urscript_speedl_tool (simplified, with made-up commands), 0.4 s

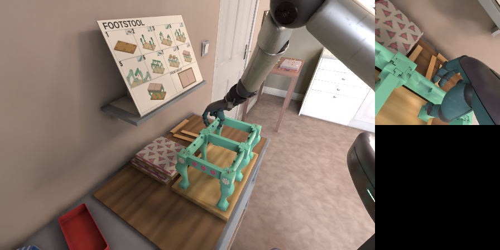R 123 461 704, 2 100 6, -85 -1 53, 38, tips 15 20 124, 23 73 125, 6 73 125, -10 41 65, -21 40 59. Base. Camera 659, 1 55 84, 100 -1 0

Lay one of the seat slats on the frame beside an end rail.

speedl(in_tool([-0.006, 0.000, -0.068, 0.00, 0.00, 0.00]), a=5)
rq_move(155)
set_thumb([0.000, 0.000, 0.000])
set_index([0.000, 0.000, 0.000])
set_middle([0.000, 0.000, 0.000])
set_ring([0.000, -0.002, 0.002])
set_little([0.000, 0.000, 0.000])
set_base([0.000, 0.000, 0.000])
